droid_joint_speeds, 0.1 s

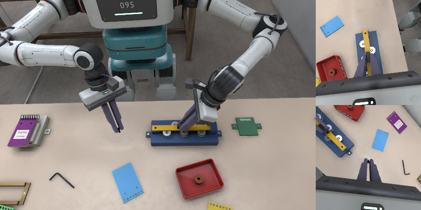R joints 89 29 -86 107 -106 82 -138, 493 -51 121, 32 13 -94, 58 -81 8, 9. L joints 73 54 -73 99 -81 78 -50, 469 178 75, -2 -42 -91, -100 3 0, 13. Torso joints 382. Base. Camera 851 111 730, -59 -3 -81, 2 100 -5

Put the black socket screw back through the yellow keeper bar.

[0.00, 0.00, 0.00, -0.01, 0.00, 0.00, -0.01, 1.00, -0.01, -0.01, -0.01, 0.00, -0.02, -0.01, 0.01, 0.73, 0.000, 0.000, 0.000, 0.00]
